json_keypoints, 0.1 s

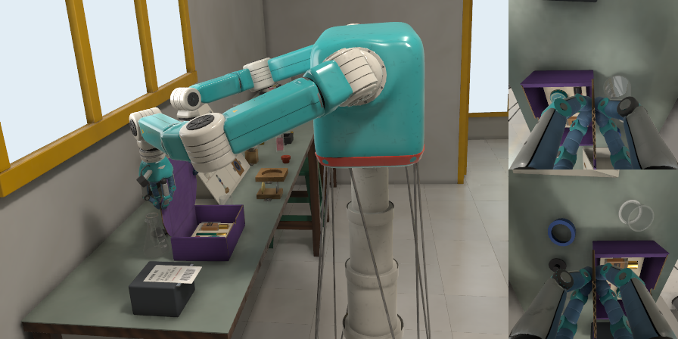R 519 -92 168, -1 10 -99, -71 70 8, 2, tips 0 -7 124, 9 0 124, 0 9 124, -7 0 123. L 513 196 179, 1 -12 -99, 71 70 -7, 3, tips 0 9 122, 8 0 123, 0 -8 123, -9 0 123. Base. Camera -6 1446 685, 20 -93 -31, -98 -19 -8
{"right": {"points": [520.8, -103.7, 287.9, 527.3, -99.4, 167.6, 511.4, -83.8, 169.4], "thumb": [0.0, -6.6, 123.8], "index": [8.7, 0.0, 123.6], "middle": [0.0, 9.2, 123.9], "ring": [-7.0, 0.0, 123.2]}, "left": {"points": [511.6, 209.8, 298.0, 521.4, 203.6, 178.0, 505.2, 187.4, 179.7], "thumb": [0.0, 8.5, 122.4], "index": [8.3, 0.0, 123.0], "middle": [0.0, -7.8, 123.2], "ring": [-8.7, 0.0, 123.3]}, "base": [0.0, 0.0, 0.000]}

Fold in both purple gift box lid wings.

{"right": {"points": [520.8, -103.8, 288.1, 526.5, -98.6, 168.0, 512.3, -84.7, 169.6], "thumb": [-0.5, 7.3, 115.3], "index": [-9.1, 0.0, 112.5], "middle": [-1.5, -9.9, 111.9], "ring": [8.0, 0.0, 113.2]}, "left": {"points": [511.7, 208.7, 299.4, 520.5, 201.5, 179.5, 506.3, 187.4, 181.0], "thumb": [0.0, 1.3, 118.2], "index": [-3.1, 0.0, 116.5], "middle": [0.0, 3.0, 116.8], "ring": [4.7, 0.0, 116.0]}, "base": [0.2, 0.0, 0.000]}
